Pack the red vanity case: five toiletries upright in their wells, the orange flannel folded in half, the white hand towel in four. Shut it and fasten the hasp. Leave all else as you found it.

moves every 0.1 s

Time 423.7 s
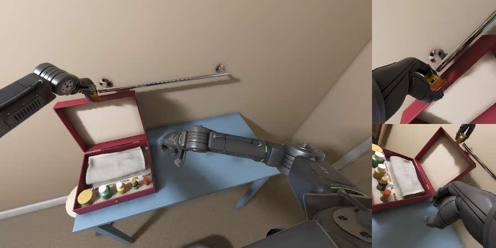C546 R483627338488599509421485559028t512518604i519559605m505559605r492534555l482533550e581594307 L405590380494598521519522404021t513477604i520444605m505444605r492466555l483467550e393555274

R487520490494489490500t500504500i500495500m500495500 L508498475505500501500t500499500i500501500m500501500
R487519490494489491500i500495500m500495500 L511499466507500501500t500496499i500504499m500502499r500500499l500500499
R490515491495491493500t500504500i500495500m500495500 L514500457508500502500t501493498i499505498m500503498r500500497l500500498
R495509494497495495500t500504500i500495500m500495500 L517503447509500503500t500495499i499504499m500502499l500500498e474509460
Rt500504500i500495500m500495500 L519507441510500503500t500496499i500503499m500502500r500500498l500500498e475508457
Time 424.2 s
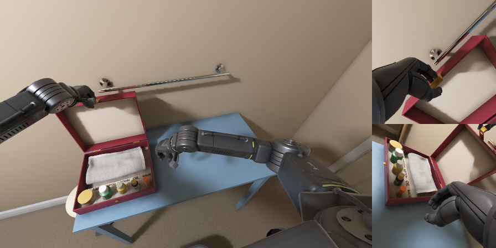C546 R479635334499600500413499548015t513523604i520552606m505551605r492534555l482533550e574594310 L410590366491595531518532407011t513471603i519447605m505447604r492466553l483467548e384558262

Rt500504500i500494500m500495500 L520512437511500503500t500497499r500500498l500500498
R500499499t500504500i500494500m500495500 L521516437512500503500t500497499i500504499m500502499r500500498l500500498
Rt500504500i500494500m500495500 L520521438512500503500m500502500r500500498l500500498
Rt500504500i500495499m500495500 L519525440512500504500r500500498l500500498
Rt500504500i500497499 L518530443511500504500t500499500m500501500r500500498
